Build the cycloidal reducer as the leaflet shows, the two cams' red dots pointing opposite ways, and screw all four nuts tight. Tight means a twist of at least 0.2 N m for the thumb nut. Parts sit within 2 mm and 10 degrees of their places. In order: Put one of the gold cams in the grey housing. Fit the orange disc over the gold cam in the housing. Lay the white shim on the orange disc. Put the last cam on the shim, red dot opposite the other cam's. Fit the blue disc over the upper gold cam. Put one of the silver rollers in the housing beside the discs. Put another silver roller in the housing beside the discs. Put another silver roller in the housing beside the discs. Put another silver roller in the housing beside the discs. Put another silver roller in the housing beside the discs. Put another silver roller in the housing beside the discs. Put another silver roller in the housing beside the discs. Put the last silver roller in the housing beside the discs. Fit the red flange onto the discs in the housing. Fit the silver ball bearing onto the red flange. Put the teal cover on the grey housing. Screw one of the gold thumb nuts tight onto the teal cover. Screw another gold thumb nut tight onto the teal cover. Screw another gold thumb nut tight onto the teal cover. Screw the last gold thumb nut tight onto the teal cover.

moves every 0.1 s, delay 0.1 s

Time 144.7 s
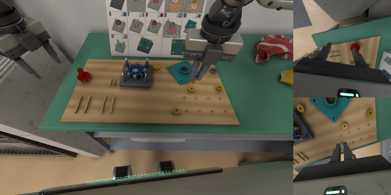C556 R537568313501600499599499484010e606514293 L420569321499600500543500590067e380518261 E494556

R449500525501486501500e452495530
R449500525501487501500e450497526
R449501525501487500500
R452501524500487500500
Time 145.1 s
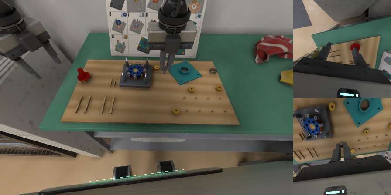C556 R512568324500600500600500506010e585512306 L420569321499600500543500590067e380518261 E494556

R457502521500488501500
R469510516501492501500
R481518510501495501500
R492522505
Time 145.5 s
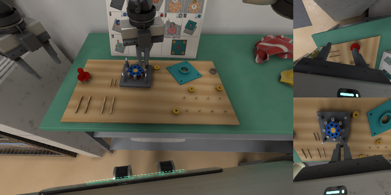C556 R496571331500600500598500520010e566514312 L420569321499600500543500590067e380518261 E494556

R498519503
R501511501
hold
hold
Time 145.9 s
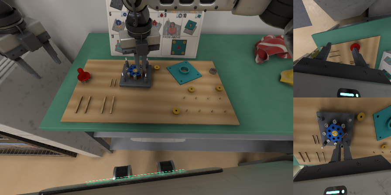C556 R494578332500600500598500522010e564518313 L420569321500600500543500590067e380518261 E494556

R500500500
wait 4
R500501501
R501502501
R501504501
R500507500
R500510500
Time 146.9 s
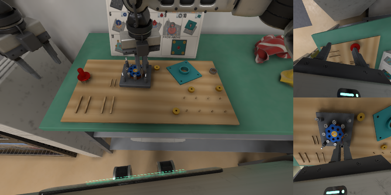C556 R495578332500600500598500522010e564518313 L420569321500600500543500590067e380518261 E494556

R500511500
R500512500
R500511500
R500509500
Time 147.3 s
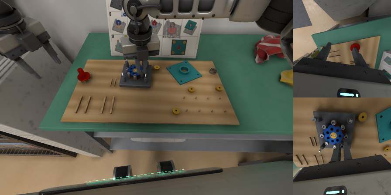C556 R495583332500600500598500522010e564521313 L420569321500600500543500590067e380518261 E494556

R500506500
hold
hold
R500501500500500500515
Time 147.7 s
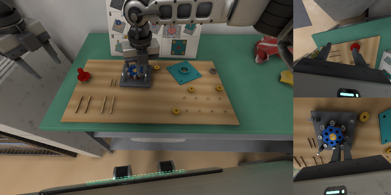C556 R495586333500600500598500522010e564522313 L420569321500600500543500590067e380518261 E494556

R500501500500500500505
hold
hold
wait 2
R500492500 L504502503500500499465
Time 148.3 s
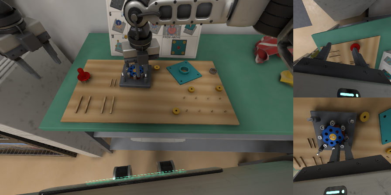C556 R495586332500600500598500522015e564522313 L420569321500600500543500590067e380518261 E494556

R501482500 L509505508
R507470501 L517510515500500500500
R516464501 L524514520
R530468502e526481492 L527516522
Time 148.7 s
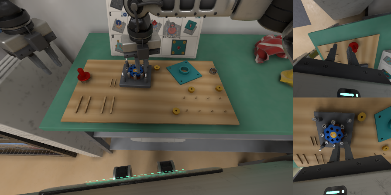C556 R495581332500600500598500522015e565519313 L423571323500600500543500590032e383518266 E494556

R542479503 L526516522
R551491504 L520512517
R556497504 L513507511
R558500503 L506503505
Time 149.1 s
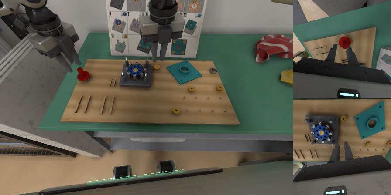C556 R512569334499600500598501522015e580513308 L434577333500600500543500590032e390520276 E494556

R557500503
R557500504
R557500504e536502473
R553500503
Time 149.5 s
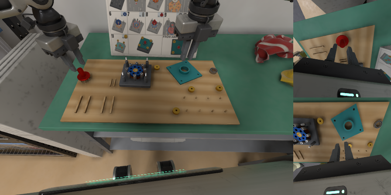C556 R534569335499600500598501522015e599516299 L436578334500600500543500590032e392520278 E494556

R547500503
R535501503
R522500502
R510500501
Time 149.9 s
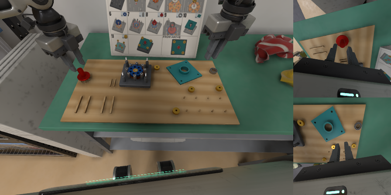C556 R555569337499600500598501522015e610517289 L436578334500600500543500590032e391520278 E494556

hold
hold
R500500500
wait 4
L500503501
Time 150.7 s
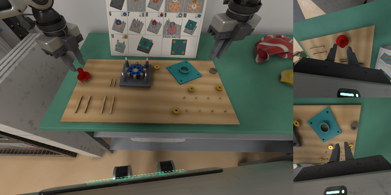C556 R559569338500600500598500522015e611518288 L436578334500600500543500590032e392520278 E494556

L499507502
L499509501
L499509501
L500513500
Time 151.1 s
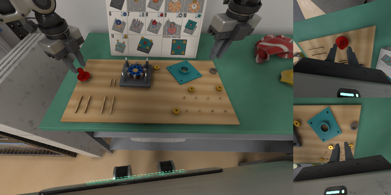C556 R559569338500600500598500522015e611518288 L436581335500600500543500590032e392521278 E494556

L500517500
L500514500
L500508500
hold
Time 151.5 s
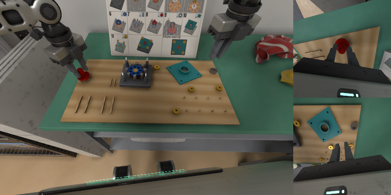C556 R559569338500600500598500522015e612518288 L436587335500600500543500590032e392524278 E494556

hold
hold
L500500500500500500468
hold
hold
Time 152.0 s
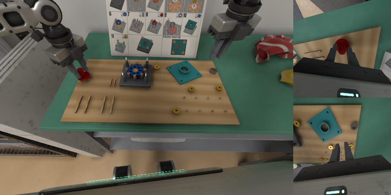C556 R559569338500600500598500522015e611518288 L436587335500600500543500590020e392524278 E494556

hold
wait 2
L501495501
L504489501500499500500e502491501
L513480501500498500500
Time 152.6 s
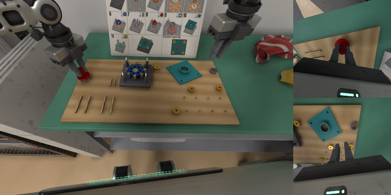C556 R559569338500600500598500522015e611518288 L436586335500600500543500590018e392524278 E494556

L522473501500496500500
L532468502500495500500
L539468503500494500500
L542473504500493500500
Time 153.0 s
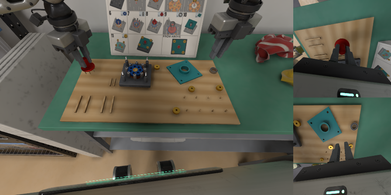C556 R559568338500600500598500522015e611518288 L447574336500600500537500593018e396518282 E494556

L543480503500493500500
L543488503500493500500e530489517
L544495502500493500500
L544499503500492500500
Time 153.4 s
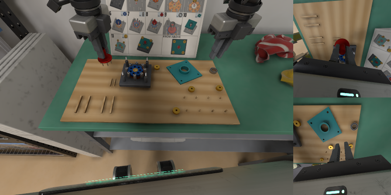C556 R559568338500600500598500522015e611518288 L463567337500600500528500596018e408513290 E494556

L543502503500493499500
L540508503500494499500
L536515502501494500500
L526518502501495500500
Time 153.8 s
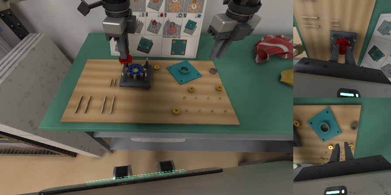C556 R559569337500600500598500522015e611518288 L483569338500600499517501599018e422514296 E494556

L516517502
L507511501
hold
L500500500500499500500
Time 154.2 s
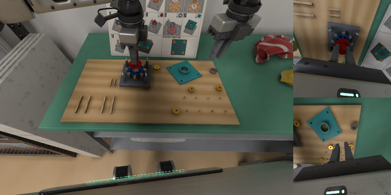C556 R559569337500600500598500522015e611518288 L489575339500600500514500599018e429517298 E494556

hold
L500500499500500500500
hold
hold
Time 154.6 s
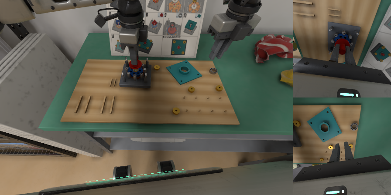C556 R559569338500600500598500522015e611518288 L489575339500600500513500599018e429518298 E494556

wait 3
L500503501
L500506501
L500508501
L500508500
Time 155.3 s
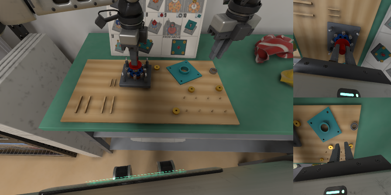C556 R559569338500600500598500522015e611518288 L489576339500600500513500599018e429518299 E494556

L500510500e500501500
L500511500
L500509500
L500506500
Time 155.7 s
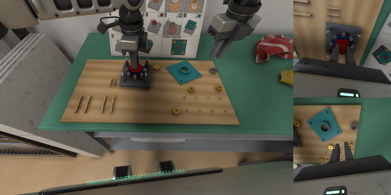C556 R559569338500600500598500522015e611518288 L489580339500600500513500599018e429519299 E494556

L500503500
hold
hold
L500500500500500500515
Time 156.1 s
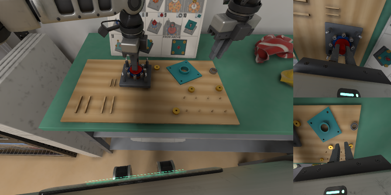C556 R559569338500600500598500522015e611518288 L489582339500600500513500599018e429520299 E494556

L500500500500500500509
hold
hold
hold
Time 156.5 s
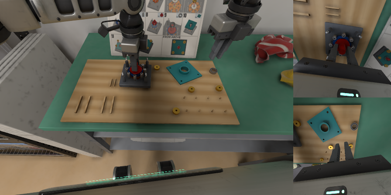C556 R559569338500600500598500522015e611518288 L489582339500600500513500599027e429520299 E494556

hold
R503505502500501500529 L500497500
R507512505500502500500 L500492500
R515523510500504500500 L500486500
R521532515500506500500 L499481500
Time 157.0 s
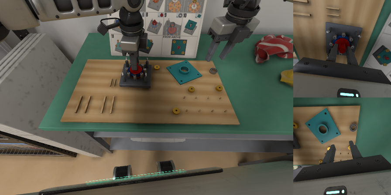C556 R561572339500600500598500520044e612519288 L489580339500600500513500599027e429520299 E494556

R523537517500506500500 L494478498
R523536516500506500500 L487478495
R517527512500505500500 L474483489
R511516508 L463489484
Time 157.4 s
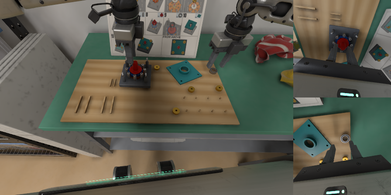C556 R571587346500600499599501511044e612524287 L485571338500600500513500599027e426516297 E494556

R504507504501501499500 L454495482e455495481
L450498480e454496477
L449500479e454499473
L449501479
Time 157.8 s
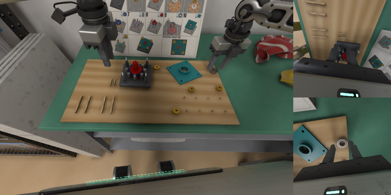C556 R573590347500600500600500509044e612526288 L465569329500600501513499599027e408513290 E494556

L449501480
L450500480
L450500479
L450500479
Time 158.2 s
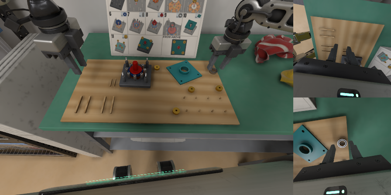C556 R572590347500600500600500509044e612526288 L444569320500600501513499599027e391515276 E494556

L452500481e474504462
L458500483e479501464
L470500487e487503475
L481500492
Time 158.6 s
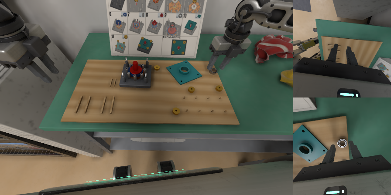C556 R572590347500600500600500509044e612526288 L427569313501600501513499599027e379517259 E494556

L491500497
hold
L500500500
hold
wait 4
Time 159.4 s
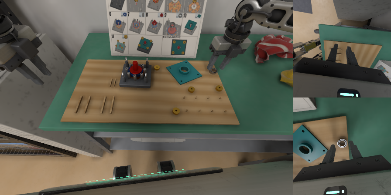C556 R572590347500600500600500509044e612526288 L422569311500600500513500599027e377518254 E494556

R500504501
R500507501500501500500
R500509501
R500508500
R500506500
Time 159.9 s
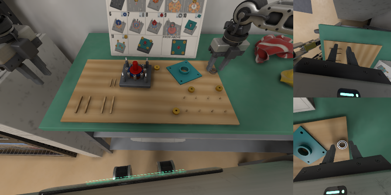C556 R572593348500600500600500508044e612526288 L422569311500600500513500599027e377518254 E494556

R500504500
R500502500
hold
R500500500500500500460
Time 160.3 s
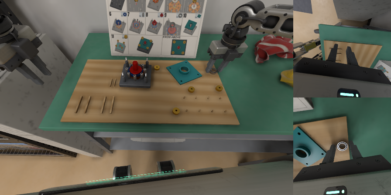C556 R573595348500600500600500508044e612527288 L422569311500600500513500599027e377518254 E494556

R500500500500500500460
R500500500500500500464
hold
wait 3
R500497500
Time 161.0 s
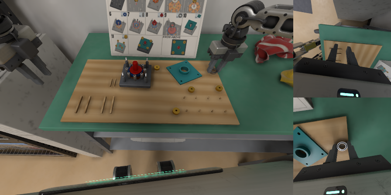C556 R573595348500600500600500508031e612527288 L422569311500600500513500599027e377518254 E494556

R499494500
R493490499
R486487498e496492504
R472484498e491489509
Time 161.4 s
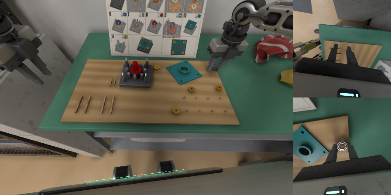C556 R571592347500600500600500508031e611526288 L422569311500600500513500599027e377518254 E494556

R460483497
R451483496
R448483495
R446484495
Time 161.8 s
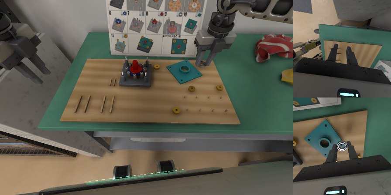C556 R556584346501600500600499508031e606521294 L422568311500600500513500599027e377518254 E494556

R446483495
R446483495
R446483495
R446483495
